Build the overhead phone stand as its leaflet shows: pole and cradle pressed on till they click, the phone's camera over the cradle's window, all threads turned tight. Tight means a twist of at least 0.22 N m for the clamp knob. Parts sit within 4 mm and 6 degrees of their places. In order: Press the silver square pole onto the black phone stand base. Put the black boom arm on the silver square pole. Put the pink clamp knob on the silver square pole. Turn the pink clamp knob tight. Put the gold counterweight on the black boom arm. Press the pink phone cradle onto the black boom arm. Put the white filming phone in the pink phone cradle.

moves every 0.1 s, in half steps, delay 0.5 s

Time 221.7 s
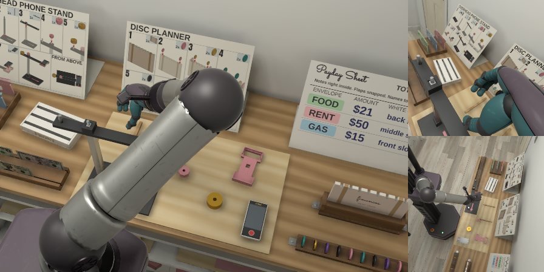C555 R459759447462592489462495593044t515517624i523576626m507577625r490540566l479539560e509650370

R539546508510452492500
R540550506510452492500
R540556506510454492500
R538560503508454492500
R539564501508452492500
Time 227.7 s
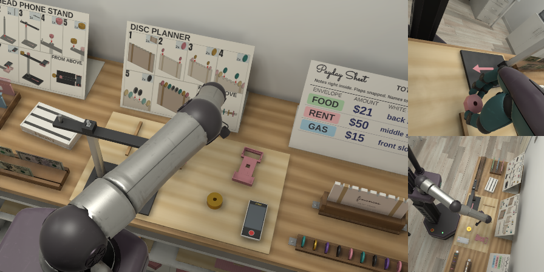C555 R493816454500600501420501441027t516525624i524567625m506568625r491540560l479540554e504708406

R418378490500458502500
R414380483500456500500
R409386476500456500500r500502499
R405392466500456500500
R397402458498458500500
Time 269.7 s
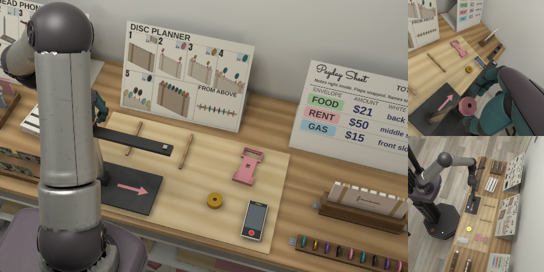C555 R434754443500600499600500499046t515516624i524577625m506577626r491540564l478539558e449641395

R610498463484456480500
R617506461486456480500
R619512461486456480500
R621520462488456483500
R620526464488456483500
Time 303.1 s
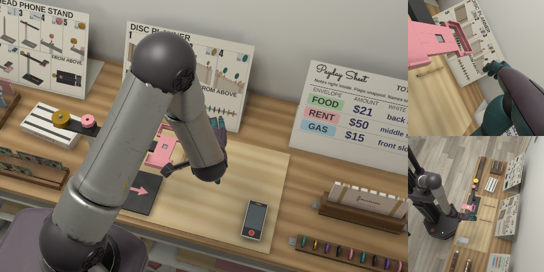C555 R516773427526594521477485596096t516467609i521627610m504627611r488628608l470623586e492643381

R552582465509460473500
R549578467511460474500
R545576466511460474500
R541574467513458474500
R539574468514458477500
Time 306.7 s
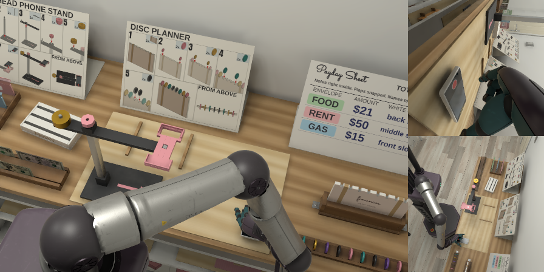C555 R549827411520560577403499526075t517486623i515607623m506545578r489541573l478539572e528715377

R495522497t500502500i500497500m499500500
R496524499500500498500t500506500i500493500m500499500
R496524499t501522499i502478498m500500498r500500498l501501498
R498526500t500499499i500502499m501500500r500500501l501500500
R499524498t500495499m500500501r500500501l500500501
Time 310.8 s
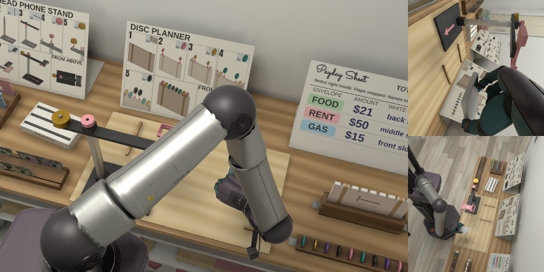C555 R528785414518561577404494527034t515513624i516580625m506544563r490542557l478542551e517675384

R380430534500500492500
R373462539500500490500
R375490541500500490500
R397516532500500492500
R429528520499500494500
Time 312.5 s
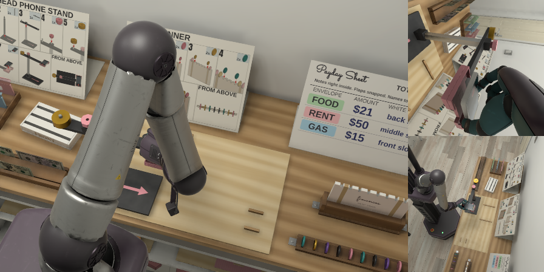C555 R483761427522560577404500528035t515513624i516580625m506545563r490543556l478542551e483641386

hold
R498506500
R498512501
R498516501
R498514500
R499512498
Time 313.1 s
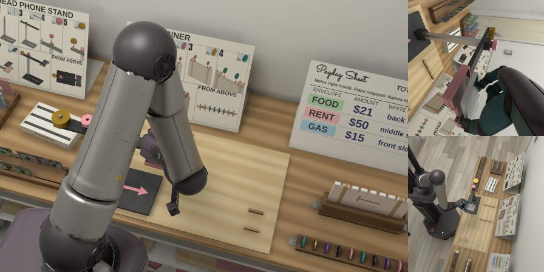C555 R484761427522560577404500528034t516513624i516580625m506545563r490543556l478542551e483641385

R501512496502502500500
hold
R500504498
R500500498500500500500
hold
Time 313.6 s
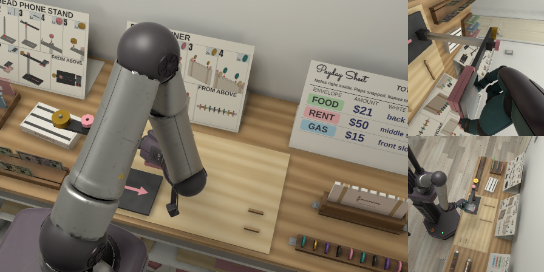C555 R483763428522560577404500528034t516513624i516580625m506545563r490543556l478542551e484643387

hold
Rt502519497i501483497
R499498498500498500500t500506500i500494500
Rt500499500i500501500
Rt500497500i500503500
R500500498500498500500t500495500i500505500
R500496498t500492500i500508500m500499505r500498503l501499504
R501482496500500500500t500494500i500505500m500500506r500499503l500499503
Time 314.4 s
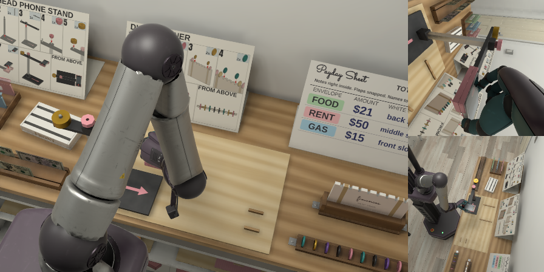C555 R484765428523560577404500528035t516513624i516580625m506545563r490543556l478542551e485645389

R504462493500502500500t500497500m500500506r500498506l501498506
R519442474t499500500m500500506r500499503l500499503
R536430453m500499505
R554426431m500499504r500498503l500500502
R563432419t500501500
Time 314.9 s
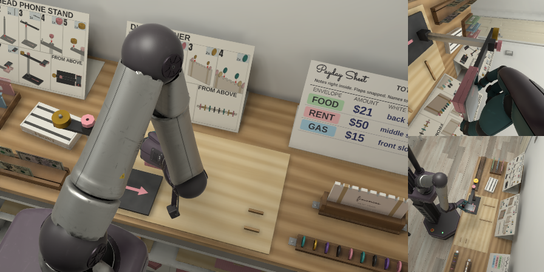C555 R484764428521560577404500527043t516507625i515586626m506545564r490543556l478541551e485645389

R559446426r500499503
R545462441r500500502l501500502
R527478464
Rr500501501
Rr500501501
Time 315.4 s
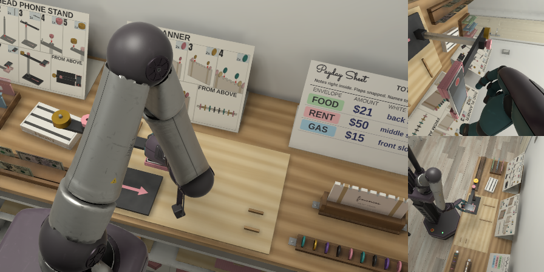C555 R488754422522560577404500528047t515505625i515589625m506544573r490541562l478540556e481635378

R501498496
hold
hold
R498498500498506501500t500511500i499489500
R498498501493512502500
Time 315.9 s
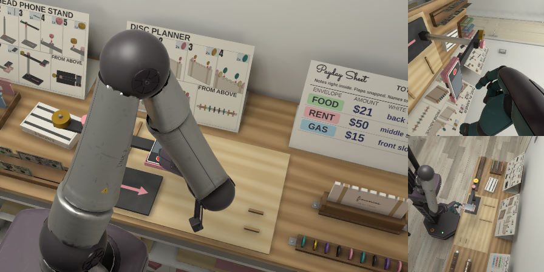C555 R497746411522560577404500528046t515505625i515589625m506544574r490540566l479539559e481631370

R493498504488522507500t500501500i500499500
R488498507483530510500t500509499i501490499m500500499r500500499l500500499
R483500512482536514500t500502500i500497500m500500501r500499500l500499500
R478500515481540518500i500497500r500499500
R475502519483540520500t500499500m500500501r500500501l500500501
R472504522485542521500r500501500
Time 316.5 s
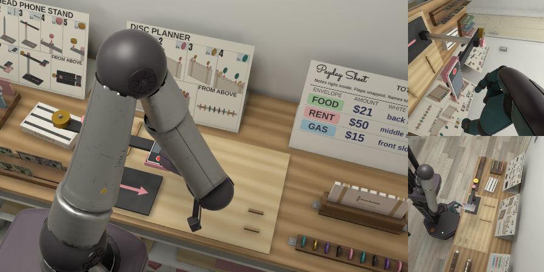C555 R497746411524562575405499532032t515514625i515579626m506544574r490540566l479539559e480630370

R469506525485542521500
R466506529485542521500
R464508530486540523500
R463508532486540523500
R463510532486542523500
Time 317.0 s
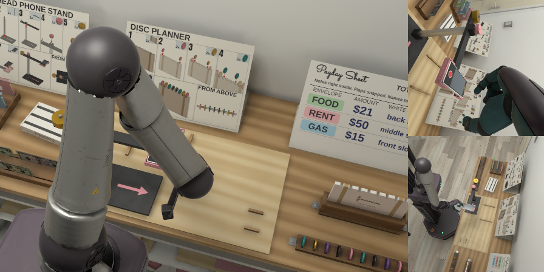C555 R494747414534574558417495555029t515516625i515577626m506544575r490540566l478539560e471626366

R463512534487542521500
R461514534487542521500
R461516534487542521500
R461516534487542521500
R461516532488540522500
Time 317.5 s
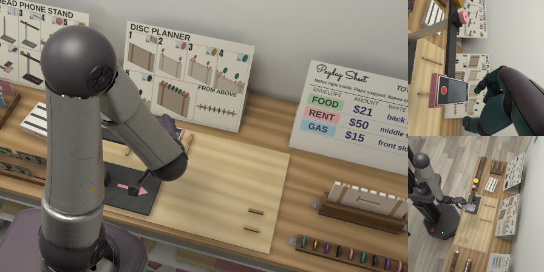C555 R487749420536585539438491578029t515516624i515577626m506544575r490540566l478539560e464624364

R464518530488540524500
R464520528488540524500
R469522527490542524500
R470522523490542524500
R474522520492542525500
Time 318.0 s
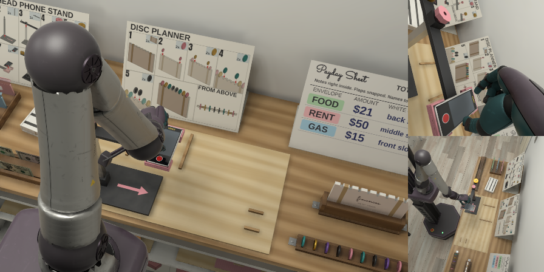C555 R479753426531593520465492593029t515516624i515577626m506544575r490540566l478539560e458624365

R477524517494542523500
R483524512496540524500
R488526507499540522500
R493530504502530517500
R498534501501522511500
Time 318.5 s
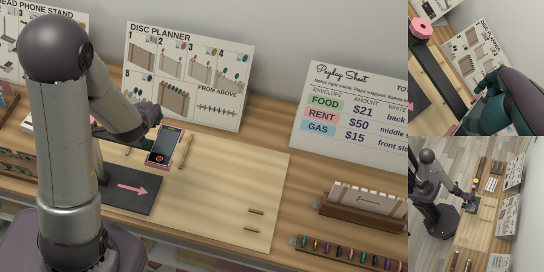C555 R472757432518598505495496600029t515516624i515577626m506544575r490540566l478539560e454625371

R501536502502514507500
R505534505501510504500
R507524512
R507512520
R507504522
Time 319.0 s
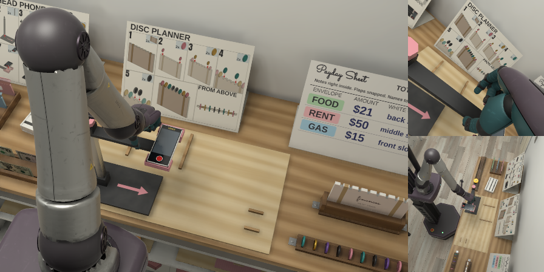C555 R468763434503600500522499598029t515516624i515577626m506544575r490540566l478539560e451629377

R507500522
R506500518t501505500
R505498512t501509500
R504498507502500500500t502512500
R503498503t502514500
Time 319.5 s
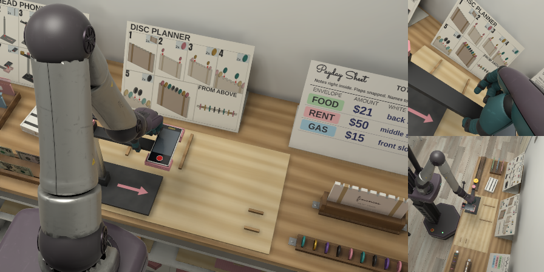C555 R468768437501600500527500596032t514513624i515577626m506544575r490540566l478539560e452633385

R499498487t502516499
R495500472t502517499
R492500465t502517499
R492500467t502514499
R495498478
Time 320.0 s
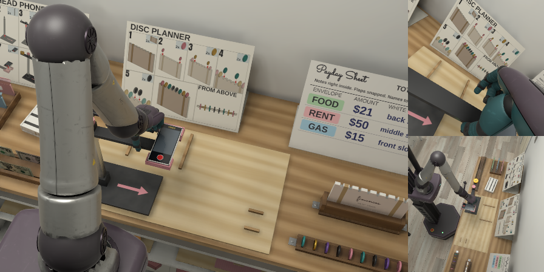C555 R469769439500600499527500596038t514507625i515577626m506544575r490540566l478539560e452634386

Rt501505499
R499498494t500501500
Rt500498500
Rt500496500
Rt499493501
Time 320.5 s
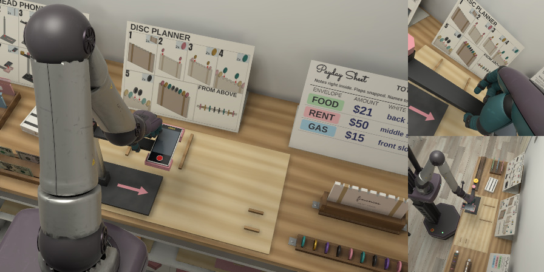C555 R468769434500600500527500596022t516523624i515577626m506544575r490540566l478539560e452633385

Rt499493501
Rt499494501
R501498494
hold
hold
hold
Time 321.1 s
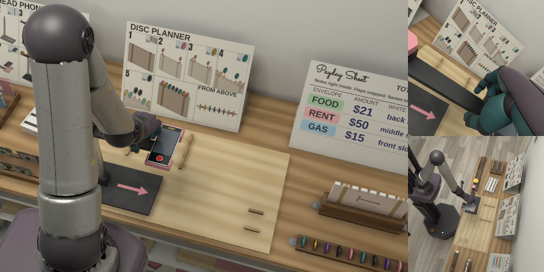C555 R467769433500600500527500596023t516522624i515577626m506544575r490540566l478539560e451633384

hold
R500482498
R501458496
R498424485
R495400470
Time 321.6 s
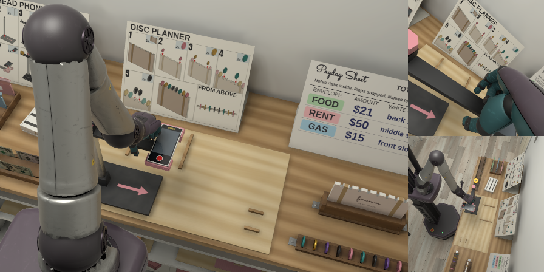C555 R467768433500600500527500596029t515516625i515577626m506544575r490540566l478539560e452632384

R489390446
R483398428
R484424432
R486452449
R492470465
R493480478
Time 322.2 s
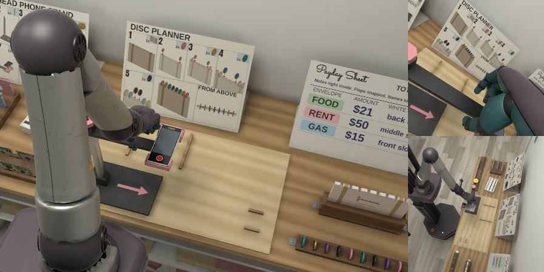C555 R467759431501600501527499596029t515516625i515577626m506544575r490540566l478539560e450626372

hold
hold
R501498496
hold
hold
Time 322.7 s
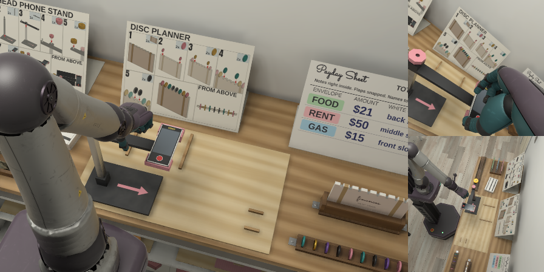C555 R464744420501600501527499596029t515516625i515577626m506544575r490540566l478539560e447619345

hold
hold
hold
hold
hold
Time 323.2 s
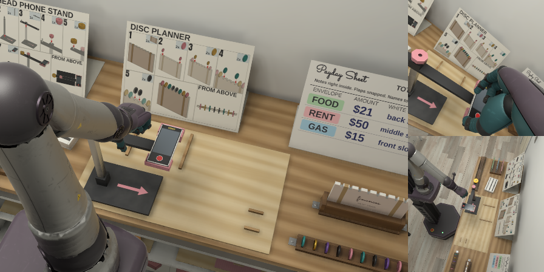C555 R463742418500600500527499596029t515516625i515577626m506544575r490540566l478539560e447619341

R502500500
hold
hold
hold
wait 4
R500498498
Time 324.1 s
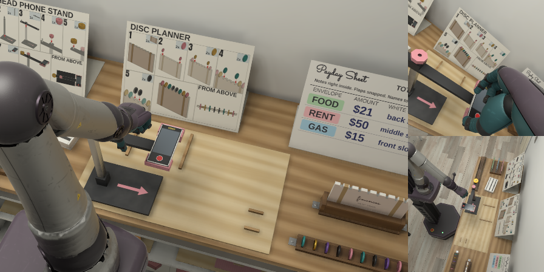C555 R464742419501600500527500596029t515516625i515577626m506544575r490540566l478539560e447619342

hold
hold
hold
hold
hold
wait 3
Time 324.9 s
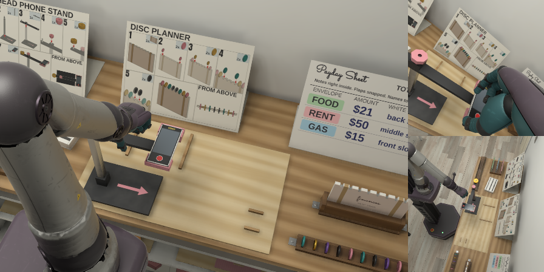C555 R463742419500600500527500596029t515516625i515577626m506544575r490540566l478539560e447619341

hold
hold
hold
hold
hold
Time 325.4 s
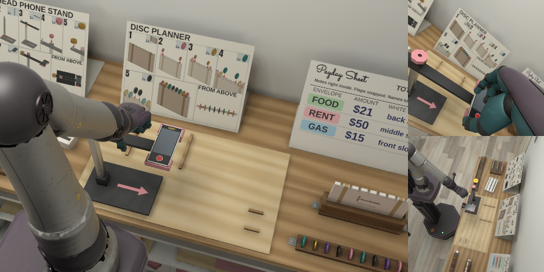C555 R463742419500600500527500596029t515516625i515577626m506544575r490540566l478539560e447619341

done
